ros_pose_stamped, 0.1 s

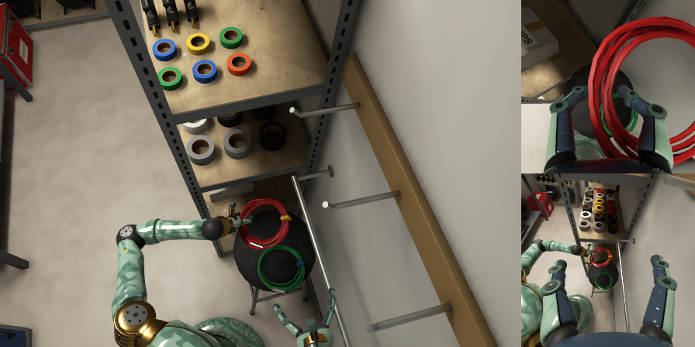R 264 -166 904, 68 57 -46, 70 -70 16, 83, tips 0 -50 96, 0 49 97. L 492 117 389, 70 -22 -67, 4 -93 35, 19, tips 0 15 95, 0 -15 94. Camera 153 -152 1579, 38 23 -90, 51 -86 -1
right_pose: {position: {x: 0.2645, y: -0.1659, z: 0.9044}, orientation: {x: -0.773, y: -0.366, z: -0.501, w: 0.131}}
right_gripper: {position: 0.0832}
right_thumb: {thumb_x: 0.0000, thumb_y: -0.0495, thumb_z: 0.0964}
right_index: {index_x: 0.0000, index_y: 0.0490, index_z: 0.0969}
left_pose: {position: {x: 0.4919, y: 0.1170, z: 0.3892}, orientation: {x: 0.911, y: 0.089, z: 0.372, w: 0.158}}
left_gripper: {position: 0.0187}
left_thumb: {thumb_x: 0.0000, thumb_y: 0.0148, thumb_z: 0.0953}
left_index: {index_x: 0.0000, index_y: -0.0148, index_z: 0.0939}

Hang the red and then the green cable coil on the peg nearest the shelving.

right_pose: {position: {x: 0.2644, y: -0.1659, z: 0.9043}, orientation: {x: -0.773, y: -0.366, z: -0.501, w: 0.131}}
left_pose: {position: {x: 0.4951, y: 0.1216, z: 0.4450}, orientation: {x: 0.887, y: 0.094, z: 0.402, w: 0.206}}
left_gripper: {position: 0.0035}
left_thumb: {thumb_x: 0.0000, thumb_y: -0.0211, thumb_z: 0.0643}
left_index: {index_x: 0.0000, index_y: 0.0260, index_z: 0.0520}
